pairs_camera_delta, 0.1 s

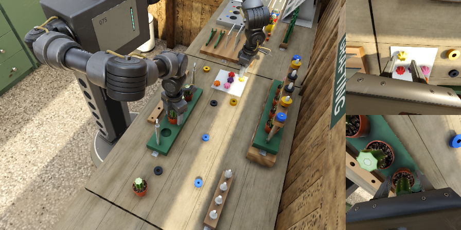R 5 7 1018, 0 62 78, 63 61 -49, 64. L 347 -209 1175, 0 63 78, -59 63 -51, 39. Camera 847, 0 -63 -78

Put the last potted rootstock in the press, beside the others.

R: position x=+0 y=-1 z=-1 rotation rx=+0.0 ry=+0.1 rz=+0.0 | L: position x=+0 y=+0 z=+0
